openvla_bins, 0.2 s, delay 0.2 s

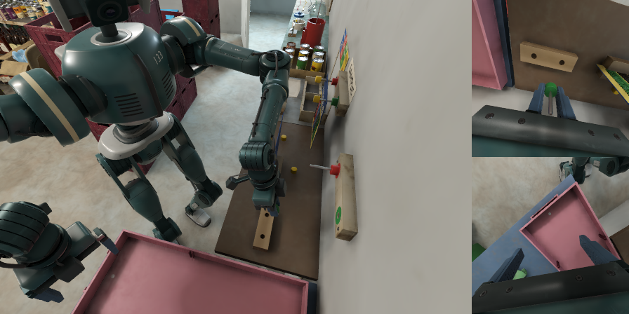R -311 237 489, 0 65 76, 65 -58 49, 110. L 109 141 657, 31 68 66, 27 -73 63, 22. Base. Camera 706, 0 -65 -76

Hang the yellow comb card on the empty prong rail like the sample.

128 128 128 128 128 128 255 131 125 114 120 147 112 0 128 128 128
